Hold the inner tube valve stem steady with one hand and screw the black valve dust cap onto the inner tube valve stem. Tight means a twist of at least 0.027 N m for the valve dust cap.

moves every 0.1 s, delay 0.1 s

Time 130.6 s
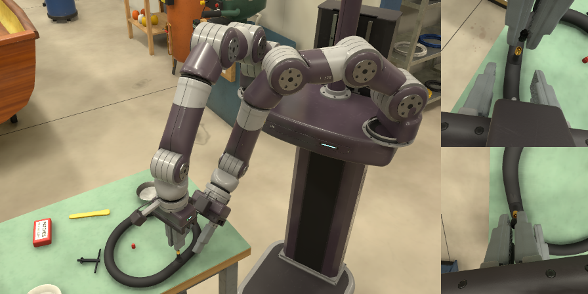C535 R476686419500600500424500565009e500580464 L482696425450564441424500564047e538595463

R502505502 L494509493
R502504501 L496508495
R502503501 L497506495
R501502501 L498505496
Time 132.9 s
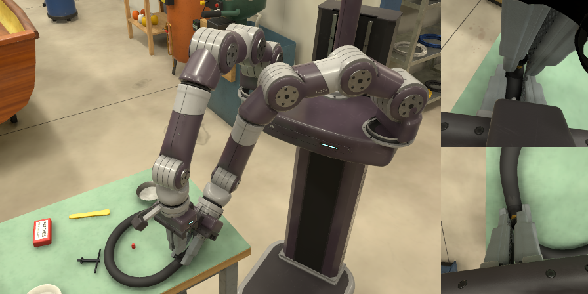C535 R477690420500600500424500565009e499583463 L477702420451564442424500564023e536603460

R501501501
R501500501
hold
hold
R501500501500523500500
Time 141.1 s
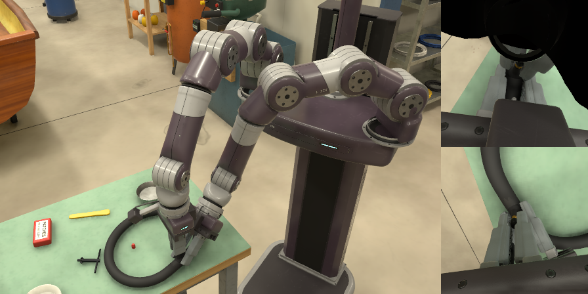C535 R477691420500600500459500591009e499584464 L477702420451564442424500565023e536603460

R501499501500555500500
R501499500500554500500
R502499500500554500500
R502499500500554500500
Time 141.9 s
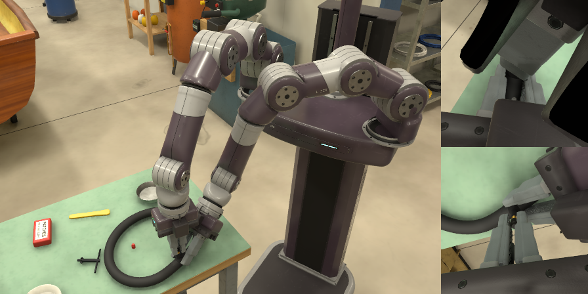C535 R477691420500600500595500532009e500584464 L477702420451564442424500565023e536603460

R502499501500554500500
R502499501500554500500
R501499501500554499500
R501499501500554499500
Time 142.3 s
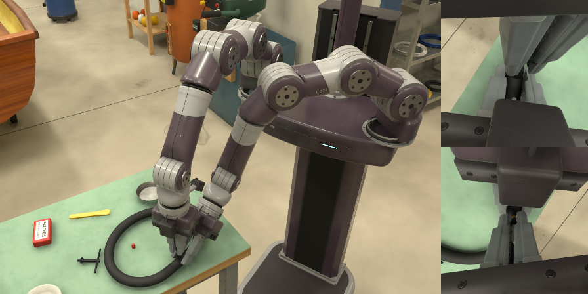C535 R477691420500600500587500451009e500584464 L477702420450564441424500564023e536603460

R502499501500554500500
R502499501500554500500
R502499501500554500500
R502499500500554500500
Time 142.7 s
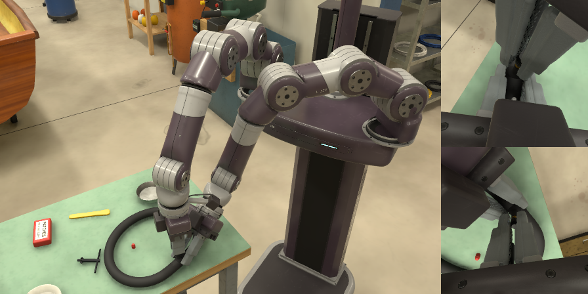C535 R477691420500600500523500403009e500584464 L477702420451564442424500564023e536603460

R502499500499554500500
R502499501499554500500
R501499501500555499500
R501499501500555499500
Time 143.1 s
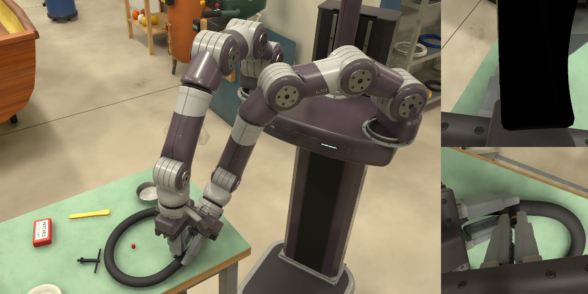C535 R477691420500600501436500424009e500585464 L477702420451564442424500564023e536603460

R502499500500554500500
R502499500500554500500
R502499500500554500500
R502499500500550500500
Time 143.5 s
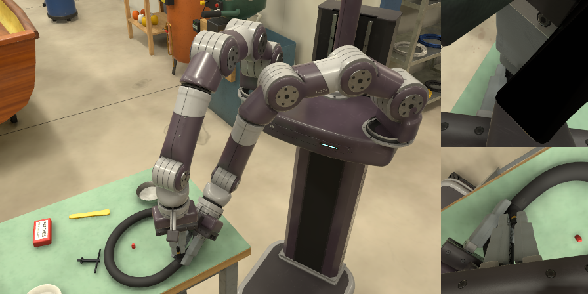C535 R477691420500600501401500486009e500585464 L477702420451564442424500564023e536603460

R501499500500531500500
R501499500500511500500
Re498497498
hold
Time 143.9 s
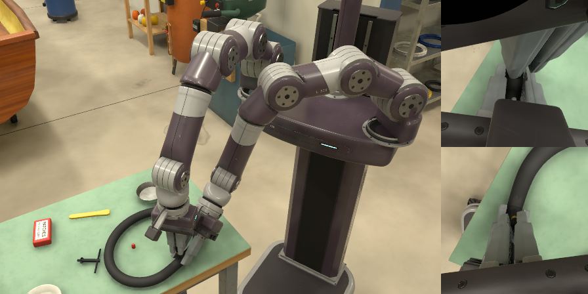C535 R477691420500600501403500524009e500585464 L477702420451565442424500564023e536603460

hold
R502499501500500500515
R502499501500500500508
hold
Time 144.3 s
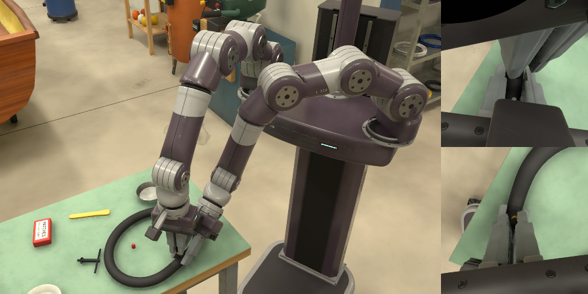C535 R477691420500600501403500524016e499584463 L477702420451564442424500564023e536603460

hold
R501499500499496500500
R501499500500477500500
R501499501500456500500
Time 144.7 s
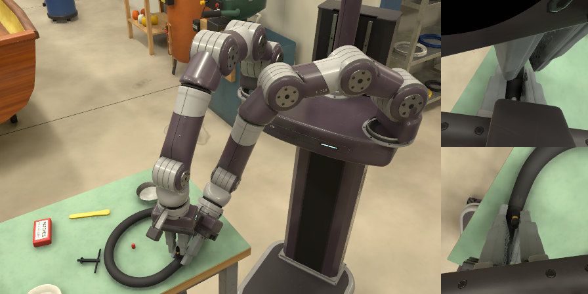C535 R477691420500600500401500517017e499584464 L477702420451564442424500564023e536603460

R501499501500447500500
R501499500500446501500
R501499500500446501500
R501499500500446500500
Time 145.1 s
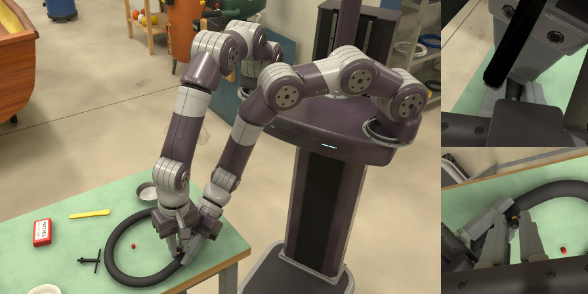C535 R477691420500600500425500434017e500584464 L477702420451564442424500564023e536603460

R501499501500446500500
R501499501500446500500
R501498500500446500500
R501498500500446500500
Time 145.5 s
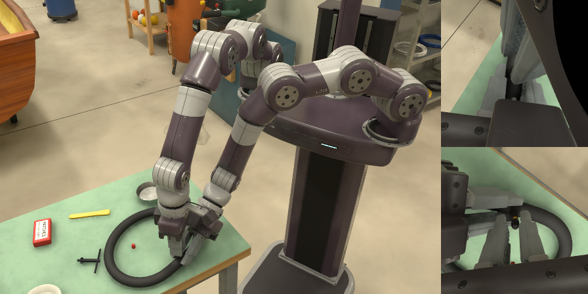C535 R477691420500600500488500401017e499584464 L477702420451564442424500564023e536603460

R501499500500445500500
R501499500500445500500
R502499501500446501500
R502499501500446501500
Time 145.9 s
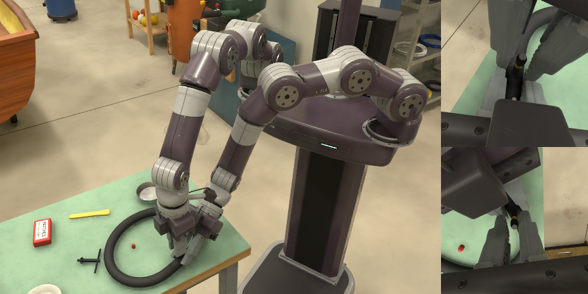C535 R477691420501600500566500425017e499584464 L477702420451564442424500564023e536603460

R501499500501446500500
R501499500501446500500
R501499500500446500500
R501499501500446501500
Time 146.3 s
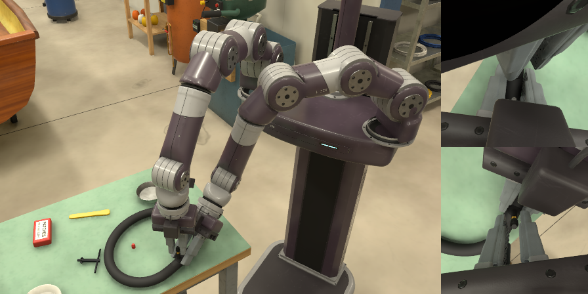C535 R477691420501600500600499497017e499585464 L477702420451564442424500564023e536603460

R501499501500446501500
R502499501500446500500
R501499501500446500500
R501499500500446500500
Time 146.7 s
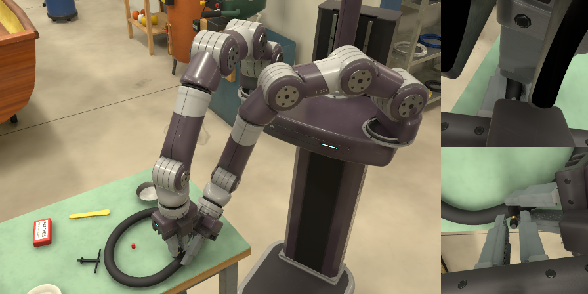C535 R477691420500600500562500579017e499584464 L477702420451564442424500564023e536603460

R501499500500445500500
R502499501500445501500
R501499501500446501500
R501499500500446500500
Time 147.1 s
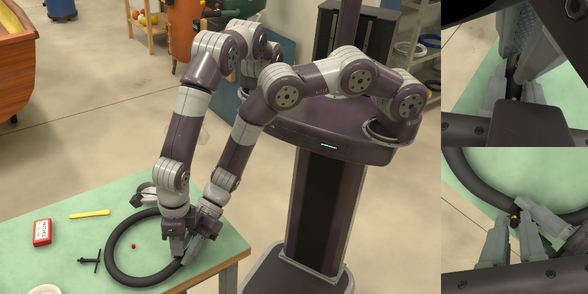C535 R477691420500600500483500599017e500585464 L477702420451564442424500564023e536603460

R501499500500446500500
R501499501500450500500
R501499501500469500500
R501499500500489500500
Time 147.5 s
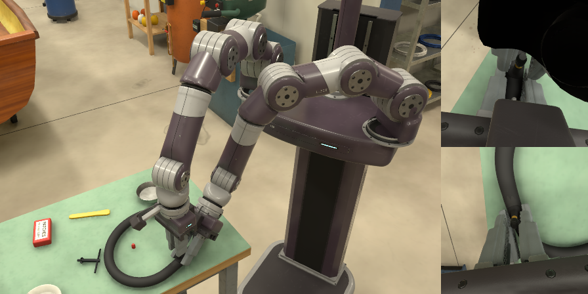C535 R477691420500600501427500568017e500585464 L477702420451564442424500564023e536603460

Re498497498
R502499500499501500483
hold
R501499501500500500500
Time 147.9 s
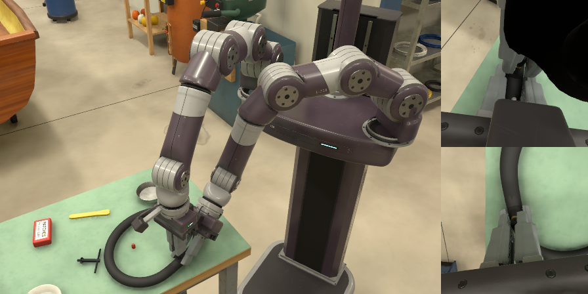C535 R477691420500600500424500565009e499584463 L477702420451564441423500564023e536603460

hold
R501499500500504500500
R501499500500523500500
R501499500500543500500
R502499501500553500500
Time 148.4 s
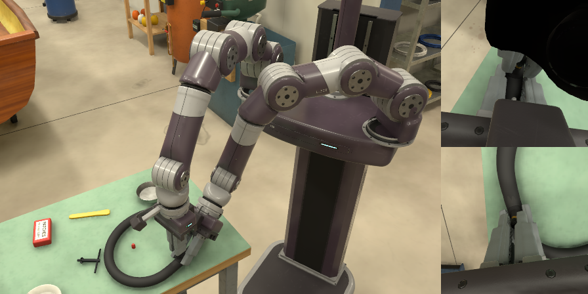C535 R477691420500600500435500576009e499584463 L477702420451564442424500565023e536603460

R502499501500554500500
R501499501500554500500
R501499501500554500500
R501499501500554500500
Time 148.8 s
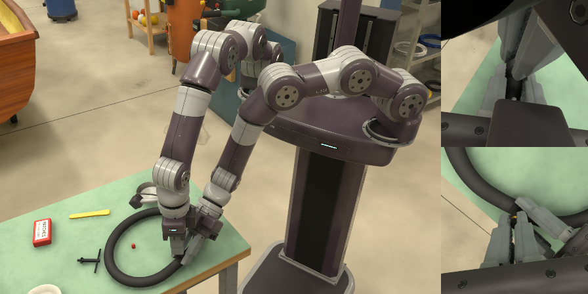C535 R477691420500600500510500599009e499584464 L477702420451564442424500565023e536603460

R502499501500554499500
R502499501500555499500
R501499501500555499500
R501499501501554500500
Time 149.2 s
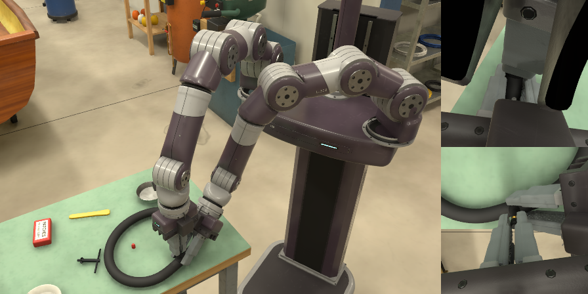C535 R477691420500600500581500559009e499584464 L477702420451564442424500565023e536603460

R501499501501554500500
R502499500500554500500
R502499500500554500500
R502499501500554499500
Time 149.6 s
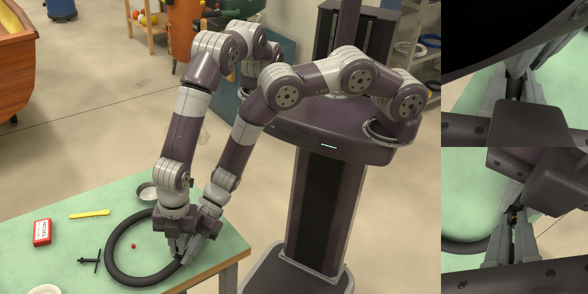C535 R477691420500600500598500481009e500584464 L477702420451564442424500564023e536603460

R501499501499554499500
R501499501499554500500
R501499501500554500500
R502499500500554500500
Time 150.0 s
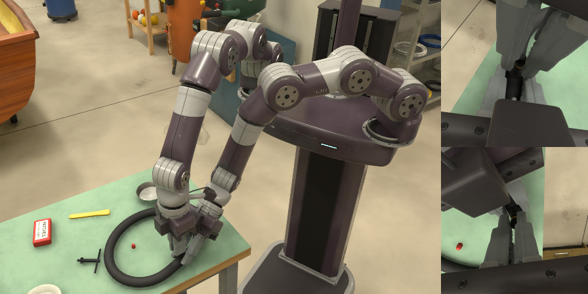C535 R477691420500600500552500415009e500584464 L477702420451564441424500565023e536603460

R502499500500555500500
R502499501499555500500
R501499501499554499500
R501499501500554499500
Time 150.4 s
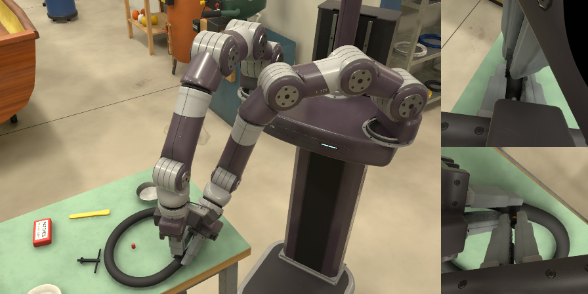C535 R477691420500600500472500404009e500584464 L477702420451564441423500564023e536603460

R502499500500554500500
R502499500500554500500
R502499501500554500500
R501499501500554500500
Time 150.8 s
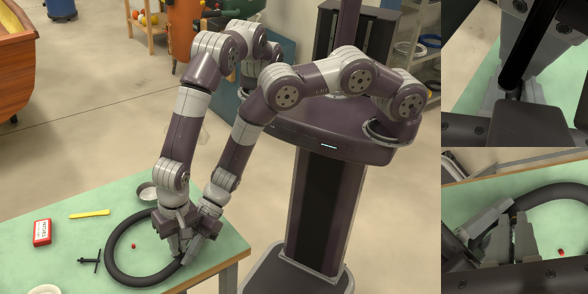C535 R477691420500600500410500456009e500585464 L477702420451564442423500564023e536603460

R502499501500550500500
R502499500500532500500
hold
hold
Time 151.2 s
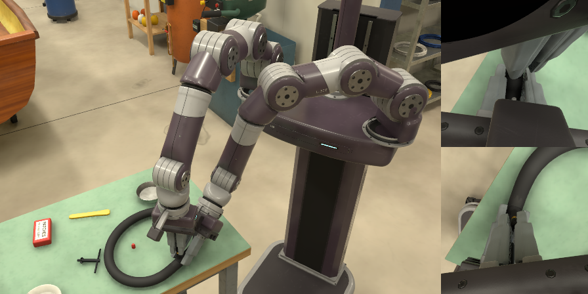C535 R477691420500600500403500522009e500585464 L477702420451564442424500564023e536603460

hold
R501499501500500500514
R501499501500500500508
hold
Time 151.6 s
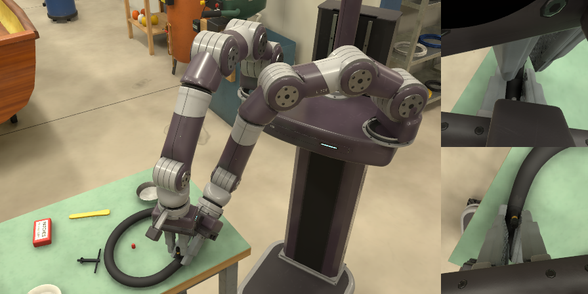C535 R477691420500600500403500524023e500585464 L477702420451564442424500564023e536603460

hold
R501499500500488500500
R501499500500466500500
R501499500500450500500
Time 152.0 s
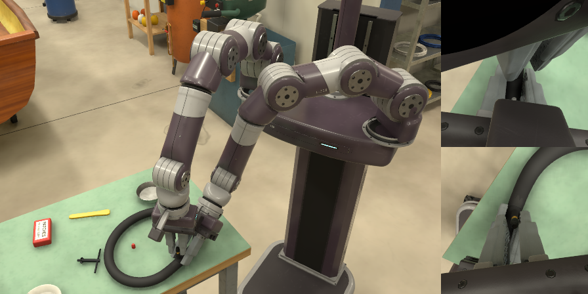C535 R477691420500600500400500500017e500585464 L477702420451564442424500564023e536603460

R502499501500446500500
R502499501500446500500
R501498500500446500500
R501498500500446500500
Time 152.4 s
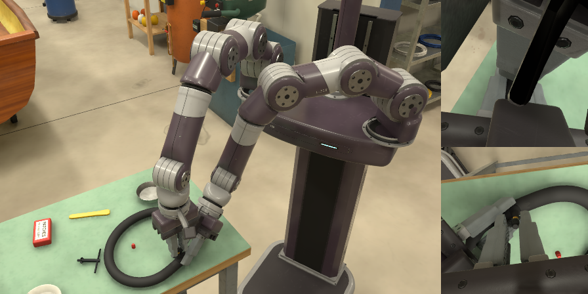C535 R477691420500600500425500434017e500585464 L477702420451564442424500564023e536603460

R501499500500446500500
R501499501500446500500
R501499501500445500500
R501499500500445500500
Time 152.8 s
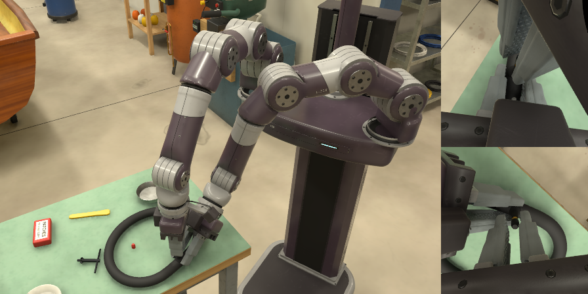C535 R477691420500600500499500400017e500585464 L477702420451564442424500564023e536603460

R501499500500446501500
R501499500500446501500
R502499501500446500500
R502499501500446500500
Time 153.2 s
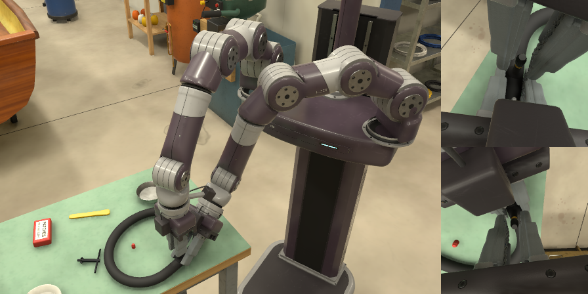C535 R477691420500600500573500432017e500585464 L477702420451564442424500564023e536603460

R501499500500446501500
R501499500500446501500
R501499501501446500500
R501499501501446500500
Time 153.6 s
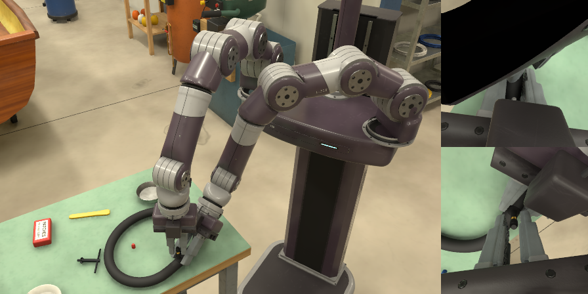C535 R477691420500600500600500508017e500585464 L477702420451564442424500564023e536603460

R501499500500446500500
R501499500500445501500
R501499501500446501500
R502499501500446500500
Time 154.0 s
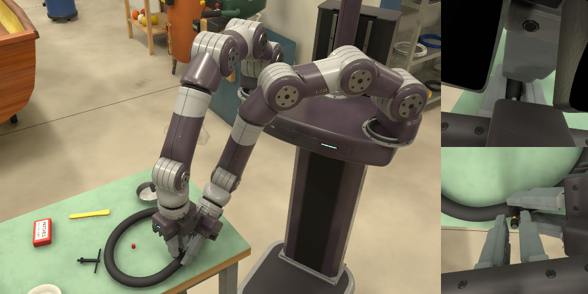C535 R477691420500600500561500579017e500585464 L477702420451564442424500564023e536603460

R501499500500446500500
R501499500500446500500
R501499501500446500500
R501499501500446500500
